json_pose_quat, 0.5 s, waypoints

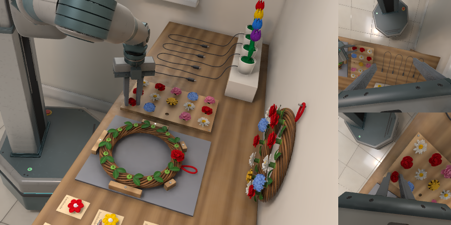R 371 -329 21, 1 0 -100, 98 17 0, 29. L 441 -10 313, 0 0 -100, 0 100 0, 128. Camera 346 -1194 728, 14 75 -65, 99 -8 12
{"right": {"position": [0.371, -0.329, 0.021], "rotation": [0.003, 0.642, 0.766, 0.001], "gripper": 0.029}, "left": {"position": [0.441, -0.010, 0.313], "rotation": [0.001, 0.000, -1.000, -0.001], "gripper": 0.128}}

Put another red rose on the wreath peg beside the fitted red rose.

{"right": {"position": [0.380, -0.358, 0.083], "rotation": [-0.001, 0.642, 0.766, -0.001], "gripper": 0.024}, "left": {"position": [0.441, -0.011, 0.312]}}
